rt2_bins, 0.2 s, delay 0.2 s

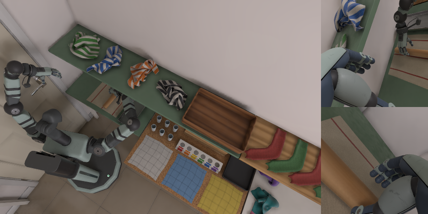R 527 -152 54, 8 20 -98, 35 91 21, 53, tips 12 6 104, 18 72 106, 3 72 105, -11 72 102. L 347 103 462, 6 5 -100, -66 76 0, 81, tips 13 10 103, 18 -89 104, 3 -90 105, -11 -90 102. Base. Camera -144 -602 1431, 42 3 -91, 19 -98 6

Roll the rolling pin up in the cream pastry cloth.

0 128 128 128 128 128 128 87 128 128 128 128 128 128 128 128 128 128 128 128 128 128 128 128 128 128 0 128 128 128 128 128 128 128 128 128 128 128 128 128 128 128
